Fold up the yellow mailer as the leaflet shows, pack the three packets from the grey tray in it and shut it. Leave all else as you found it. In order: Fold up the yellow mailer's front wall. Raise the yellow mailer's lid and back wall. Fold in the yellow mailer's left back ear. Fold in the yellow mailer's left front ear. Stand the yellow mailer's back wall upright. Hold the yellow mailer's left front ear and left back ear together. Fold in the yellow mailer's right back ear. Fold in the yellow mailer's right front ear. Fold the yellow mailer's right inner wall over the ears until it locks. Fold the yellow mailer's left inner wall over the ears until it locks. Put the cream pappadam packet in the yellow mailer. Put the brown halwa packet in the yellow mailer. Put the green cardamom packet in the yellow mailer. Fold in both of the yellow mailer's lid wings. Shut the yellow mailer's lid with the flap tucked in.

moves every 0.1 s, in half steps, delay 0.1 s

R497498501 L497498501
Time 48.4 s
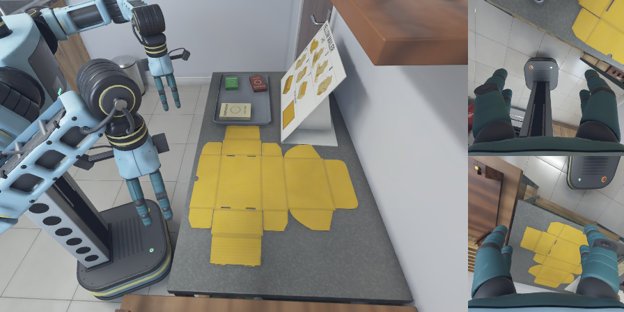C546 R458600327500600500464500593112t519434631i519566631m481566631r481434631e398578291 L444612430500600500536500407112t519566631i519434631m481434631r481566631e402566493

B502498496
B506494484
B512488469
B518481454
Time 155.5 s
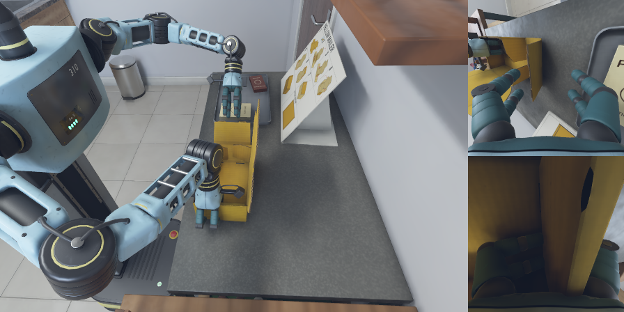C546 R480659343499598480490480402004t519491605i519511607m481512607r481492604e442592289 L494637436495576435507565576076t518546631i519454631m481454631r481546631e426588501

L500522517
L498512506507500500500
hold
hold
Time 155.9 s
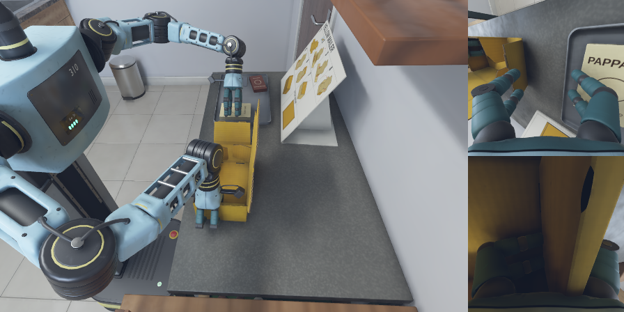C546 R480659343499598480490480402004t519491605i519511607m481512607r481492604e442592289 L494641441495582443508557582076t518546631i519454631m481454631r481546631e426587501

L498500499
hold
L499504490508500498500
L501508477520500499500
L501512462528500497500
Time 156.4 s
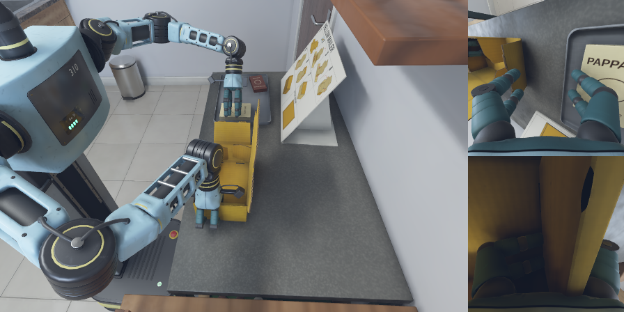C546 R480659343499598480490480402004t519491605i519511607m481512607r481492604e442592289 L494641441495583445507556583076t518546631i519454631m481454631r481546631e427588501

L499512451528500497500
L496510445
L494506441
L493504440496500499500
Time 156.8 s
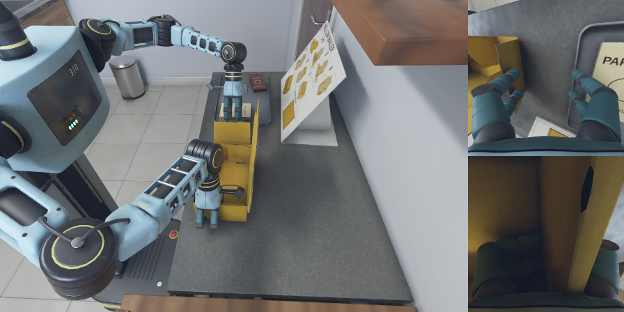C546 R480659343499598480490480402004t519491605i519511607m481512607r481492604e442592289 L495644434496591458508542590076t518546631i519454631m481454631r481546631e432590498

L494502438490500501500
L494504441486500500500i500500501
L494510445486500500500
L494512455488500499500
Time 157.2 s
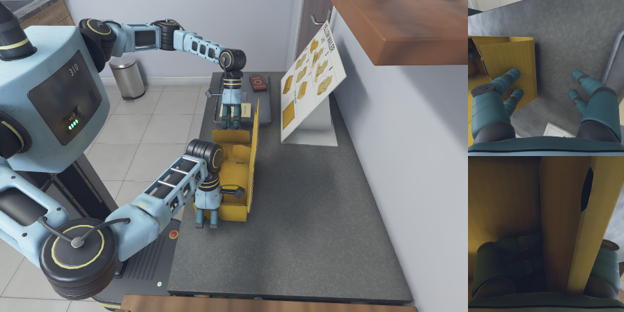C546 R480659343499598480490480402004t519491605i519511607m481512607r481492604e442592289 L494644423496589454508546589075t518546631i519454631m481454631r481546631e435592495

L494510462492500502500
L496506471492500502500i500498500
L497502476490500501500i500497500
L497500476488500499500
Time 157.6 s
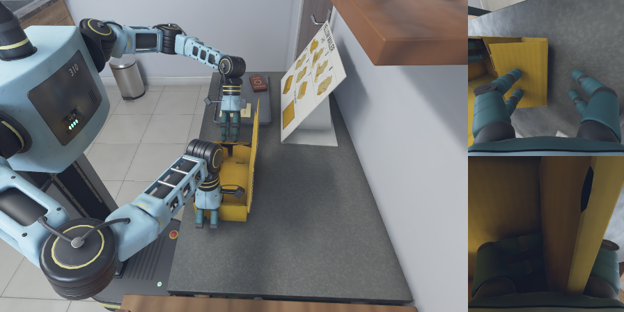C546 R480659343499598480490480402004t519491605i519511607m481512607r481492604e442592289 L493646416495586449508551585074t518546631i519456632m481454631r481546631e436595493

L497496476483500500500
L497492476480500501500i500496499
L496490473476500500500i500496499
L497492469474498502500
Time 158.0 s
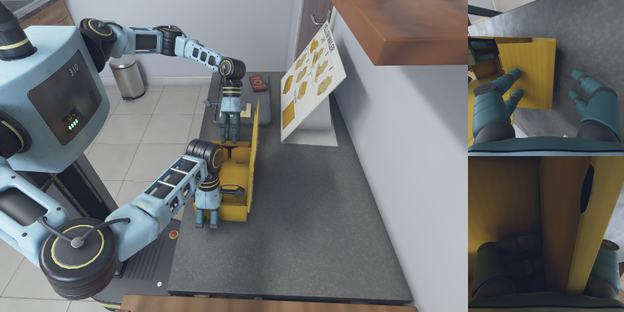C546 R480659343499598480490480402004t519491605i519511607m481512607r481492604e442592289 L493645412494580440508560580075t518546631i519455631m481454631r481546631e436596493

L497492464472498503500
L496494463474500502500
L495492465477500502500i500501500
L496496473486500500500
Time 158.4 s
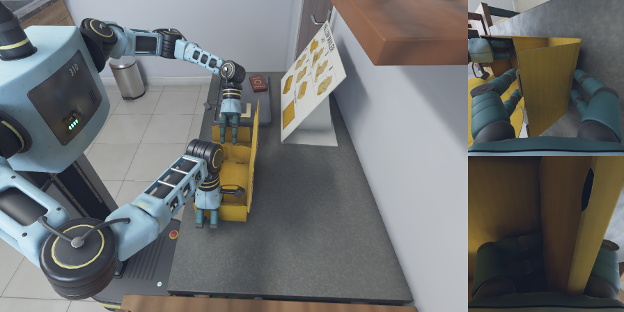C546 R480659343499598480490480402004t519491605i519511607m481512607r481492604e442592289 L492644406493570429506572569080t518548631i519452631m481454631r481548631e435599492

L497496486i500502500r500497500
L498498492496500499500t501497500
L498498496r500497501
Rt500504498r500506497 Lt500497501r500497501
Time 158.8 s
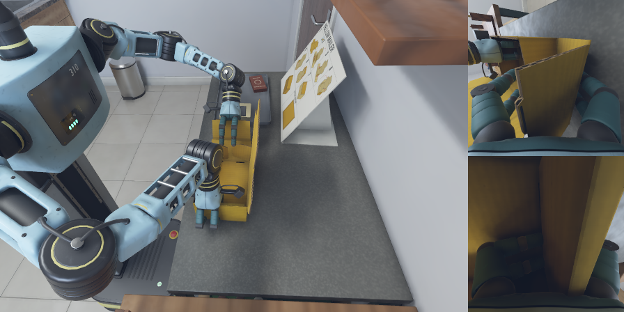C546 R480659343499598481490481402004t519491605i519511607m481512607r481492604e442592289 L492643403493565424506576564078t518547631i519453631m481454631r481547631e435601491

hold
L498496499
L499490497
L498484496
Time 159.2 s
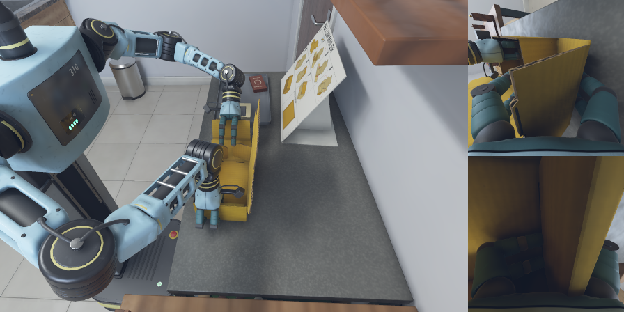C546 R480659343499598481490481402004t519491605i519511607m481512607r481492604e442592289 L492643403493564424506577564076t519546631i519454631m481454631r481546631e435601492

L497482493
L497480491t500498500r500497500
Ri500489492m500490493r500507497 L498480489
Rt500505498 L497482491
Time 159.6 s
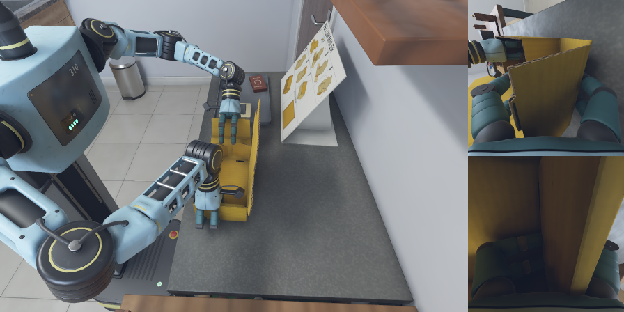C546 R480659343500598482490482402004t519491605i519511607m481511607r481491604e441592288 L492640402493564424506577564077t519547631i519454631m481454631r481547631e435600492

Rm500489492r500508496
hold
Lt500496500r500495501
R499506502
Lt500495500r500494501
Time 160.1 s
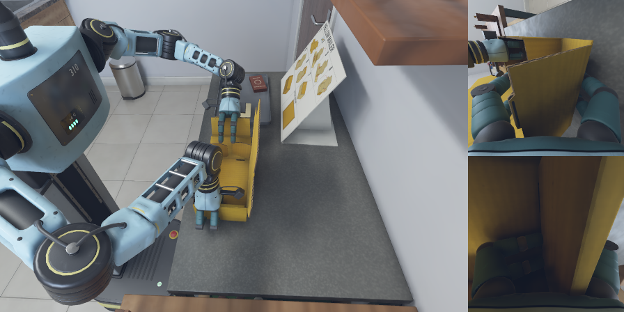C546 R480659343500599484490484402004t519491605i519511607m481511607r481491604e441592288 L491639402493564424506577564077t519547631i519454631m481454631r481548631e435599492

hold
L501506503497500501500r500494500
L504520512494500501500r500494500
L505528521492500502500r500494500
L505528525490500501500
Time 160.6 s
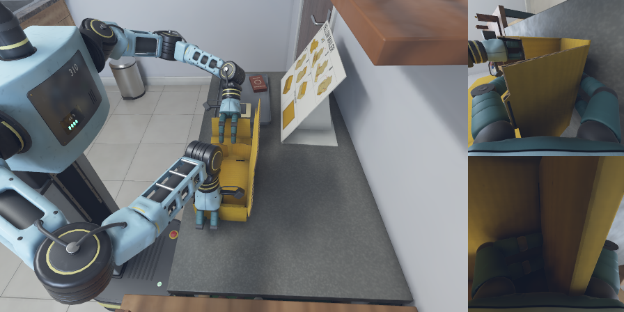C546 R480659343500599483490483402004t519491605i519511607m481511607r481491604e441592288 L492641403493562422506578562075t519544631i519454631m481454631r481544631e435600492

L504520522493498500500
L501510513496498499500r500499500
Rm500490493r500507497 Lt500502500
Lt500503500r500501500
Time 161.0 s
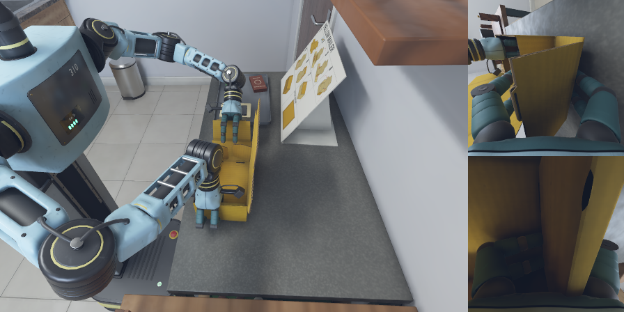C546 R480659343499598481490481402003t519491605i519511607m481511607r481492604e442592289 L493644406493559419505581558073t519543631i519454631m481454631r481543631e433602492

hold
Lt500500499i500502499m500502500r500499500
L500502500t500495493i500507491m500505494r500499500
L498504499t500494492i500507491r500500499
L499508497i500506491m500506491
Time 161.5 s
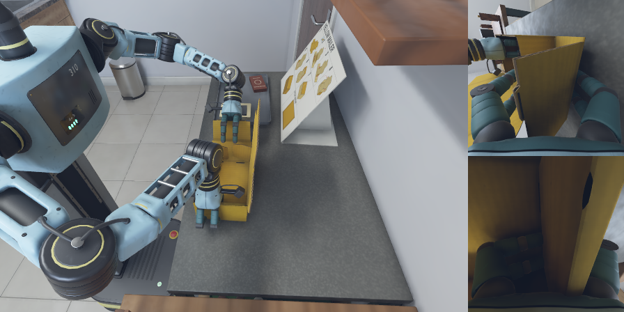C546 R480659343499598480490481402003t519491605i519511607m481511607r481492604e442592289 L493644406493559419505581558071t519544629i519457629m481456630r481544631e433602492

L499508497t500501503i500505493m500505491r500501500
L499506497t500500502i500501500m500503498r500499500
Rt500504498i500490492m500491493r500506497 Lt500490498i500510500m500511502r500485499
Lt500481494i500520498m500520500r500471496
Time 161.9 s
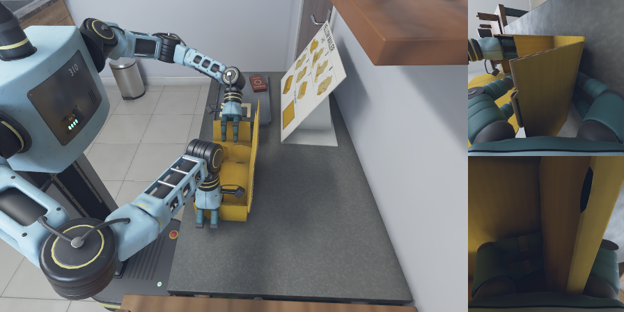C546 R480659343499598480490480402003t519491605i519511607m481511608r481492604e442592289 L493645406493559419505581558063t519543627i519463620m481463621r481544631e433602492

Rr500506498 L498500499t500479493i500525493m500526495r500466492
Li500518494r500475493
L497498498500502500500t500493495i500509494m500511494r500484492
Rm500490493r500507497 Lt500492485i500506485m500506482r500488476
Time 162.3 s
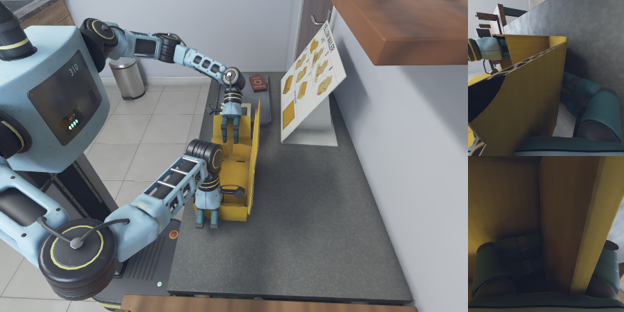C546 R480659343499598481490482402004t519491605i519511607m481511607r481491604e442592289 L493646406493559419505581559021t519522620i519485616m481485619r481520628e433602492

Lt500496487i500499489m500499486r500494478
Lt500500492i500494495m500493493r500499484
Lt500502498i500491502m500490501r500502493
Lt500502499i500492503m500491503r500502497
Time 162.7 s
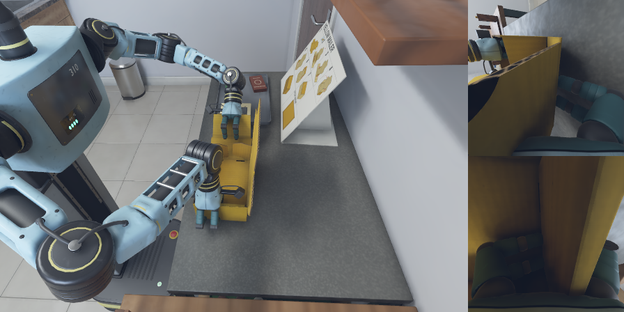C546 R480659343500598483490483402004t519491605i519511607m481511608r481491604e441592288 L493646406493559420506581559017t519520609i519488605m481488605r481520612e433602492

Lt500501500i500494503m500493503r500502499
L499498497i500495502m500495502r500502500
Lt500500499m500496501
Lt500500499m500498500
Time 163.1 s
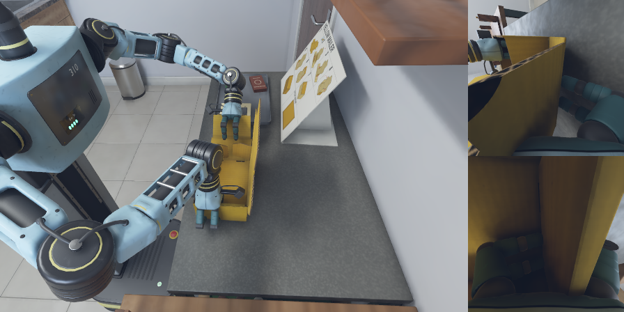C546 R480659343499598482490482402004t519491605i519511607m481511608r481491604e442592289 L493646406493559419506581558029t519524610i519479609m481478609r481525611e433602492

L500500500t500499500i500501500m500501500
L499502502t500500501i500501499m500501499r500500501
Lt500501502i500499500m500499500r500502503
Lt500502502i500496501m500496501r500505505
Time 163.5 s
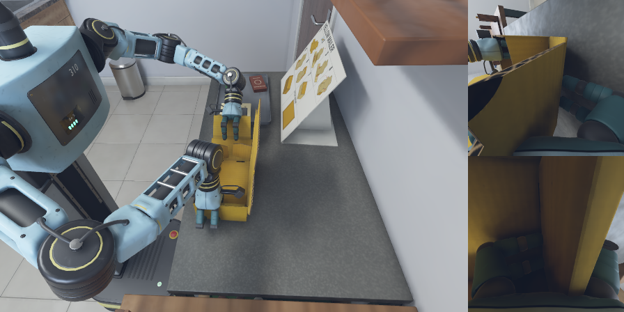C546 R480659343499598482490482402004t519491605i519511607m481511607r481491604e442592289 L493646406493559419506581558031t519526610i519479608m481478609r481526612e433602492

Lt500516514i500482517m500482517r500521520
L498498499t500529521i500479522m500480522r500526518
Lt500522518i500483517m500484517r500518511
Lt500507508i500491508m500491508r500505502
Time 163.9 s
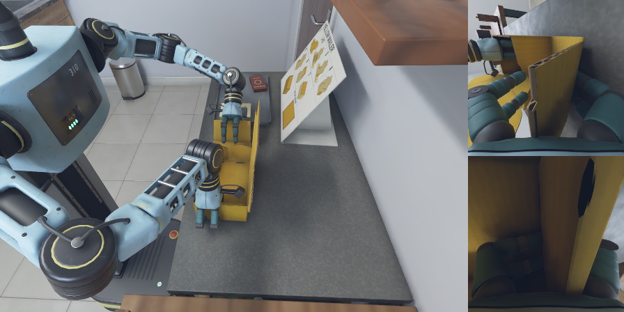C546 R480659343499598481490481402003t519491605i519511607m481511607r481492604e442592289 L493645406493559419506581558068t519546629i519461626m481461626r481545631e433602492

L497506498502500501500t500499502i500497503m500497503r500497500
L498502496502500501500t500499499i500510499m500510499r500491500
L498494496503500499500t500491498i500524496m500524496r500478499
L498488499503498499500t500482497i500534491m500534491r500468495
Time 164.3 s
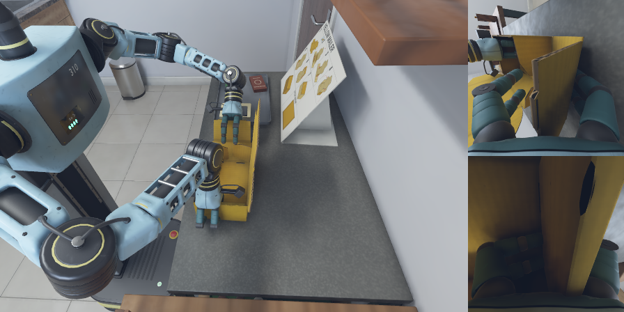C546 R480659343499598480490480402003t519491605i519511607m481511608r481492604e442592290 L493645407492560421506580560067t518544633i519461630m481461630r481542631e433602492

L499486502503498499500i500525493m500526493
L499490502503500499500t500508499i500479504m500480503r500512499
Lt500516499i500464506m500466505r500519499
Lt500513500i500471505m500471505r500522499
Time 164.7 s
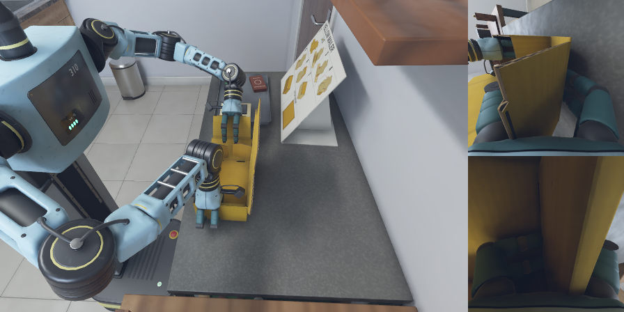C546 R480659343499598482490482402004t519491605i519511607m481511608r481491604e442592289 L493643407493562422506579561045t518536631i519475629m481474629r481534631e433601492

Li500489500m500489500r500514498
L498500499i500499500m500499500r500504499
Lr500497501
L509504504t500499500r500494501
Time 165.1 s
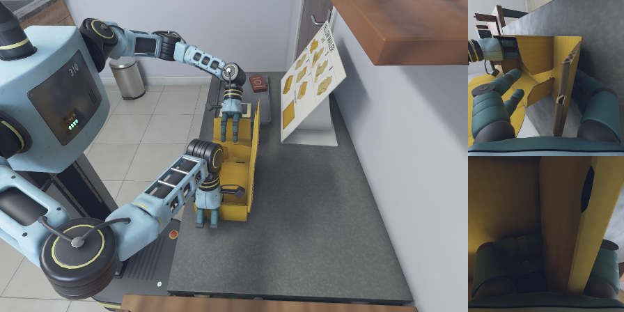C546 R480659343499598481490481402004t519491605i519511607m481511608r481492604e442592289 L493643407493562422506579561073t518545631i519456631m481456630r481550630e433601492

L524508511
L525510510508500498500t500498500
L514508500520500499500r500498500
L503504492528500497500
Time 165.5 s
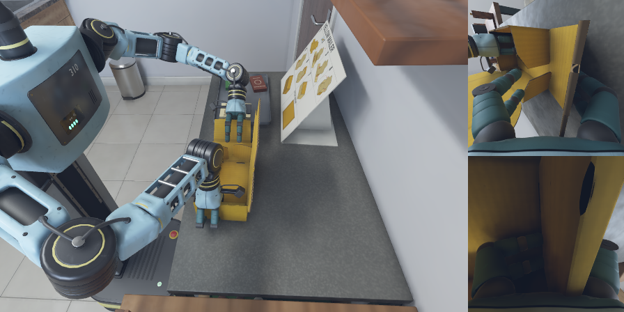C546 R480659343499598480490480402003t519491605i519511607m481511608r481492604e442592290 L496645408493564423506577563072t518544631i519456631m481456631r481545631e435601491

L499500487531500497500
L498496484534500496500
L500494483536500497500
L498490482537500499500m500504501
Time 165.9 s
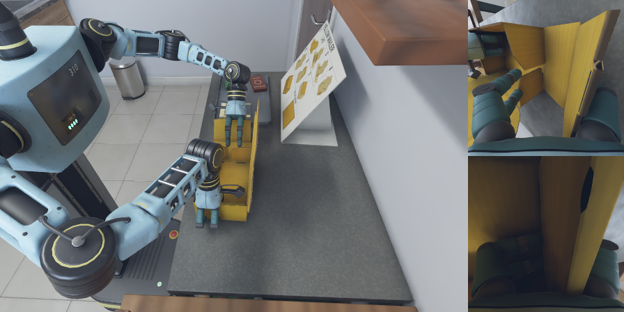C546 R480659343499598480490480402003t519491605i519511607m481511608r481492604e442592290 L496645407494577437508564577072t518544631i519456631m481452630r481544630e439599489

L497490479537500499500m500506501
L497488479538500497500m500508501
L496488478537500496500m500509501
L496488478536500497500m500510501
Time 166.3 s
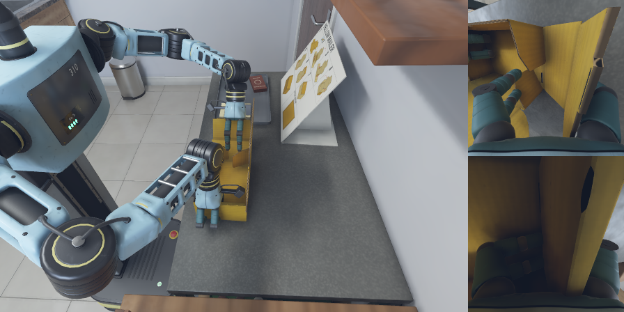C546 R480659343499598480490480402003t519491605i519511607m481511608r481492604e442592290 L496643404496589455509545589072t518544631i519456631m481451630r481545630e445596485

L497490476534500499500m500510501
L497492476532500500500m500510501r500498501
L495496475529500500500m500509501
L495500482522502500500m500508501
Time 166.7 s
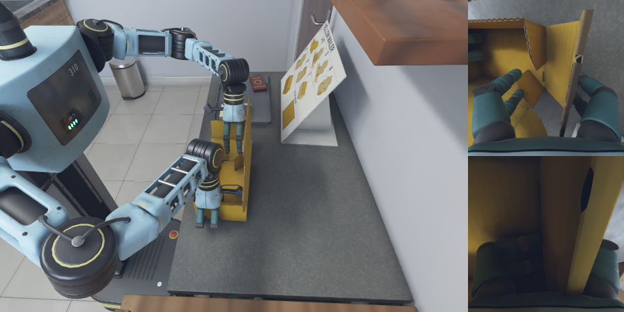C546 R480659343499598480490480402003t519491605i519511607m481511608r481492604e442592290 L496641401498596472509528595072t518544631i519456631m481456630r481544631e451594478

L495504489514502500500r500498500
Lt501498499
Lm500504501
L498506499
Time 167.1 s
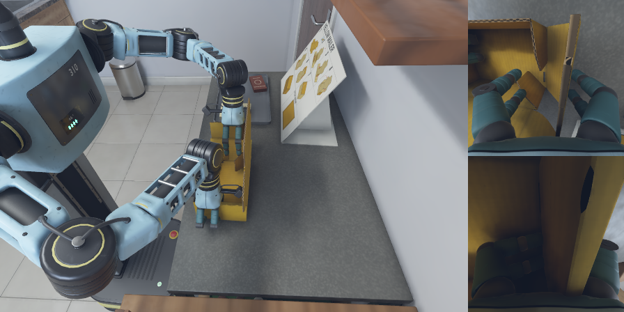C546 R480659343499598480490480402003t519491605i519511607m481511608r481492604e442592290 L496640399499598478510522597071t519544630i519456631m481459631r481544631e454593475

Lt500499500m500503501
L497498493498500503500
L495490487488500504500m500502501
L493476481478500504500t499499501
L491464482469500503500m500498501
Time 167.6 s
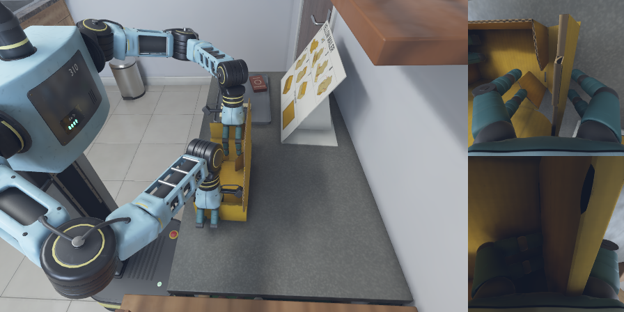C546 R480659343499598480490480402003t519491605i519511607m481511608r481492604e442592290 L496640399498597476510524597071t519544630i519456631m481461631r481544631e454593475

L488456482463500504500m500496500
L487454484459500504500m500496499
L485456483456500504500r500498499
L485460483453500505500
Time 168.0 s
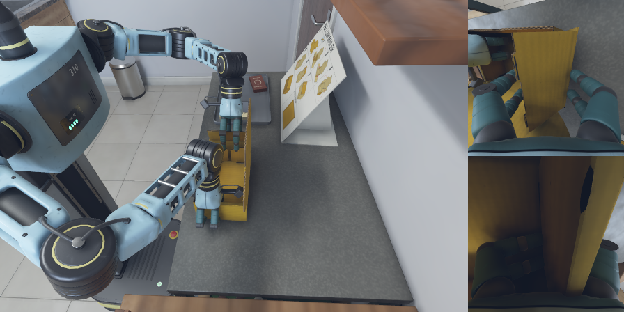C546 R480659343499598480490481402003t519491605i519511607m481511608r481492604e442592289 L494632395496590456509544590071t518544631i519456631m481458632r481544631e450594479

L486470486453500505500
L490478491453500505500
L489488498453500505500r500501501
L491494506453500505500
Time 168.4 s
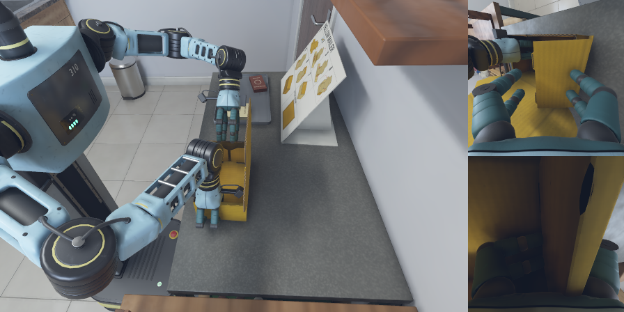C546 R480659343499598480490480402003t519491605i519511607m481511608r481492604e442592290 L492626392494574434507567574071t518544631i519456631m481456631r481542630e444597485

Rm500490492r500506498 L493506517456500504500t501500500
L495520525459500504500r500501500
L495536525466500504500
L495548518476500503500t500501500
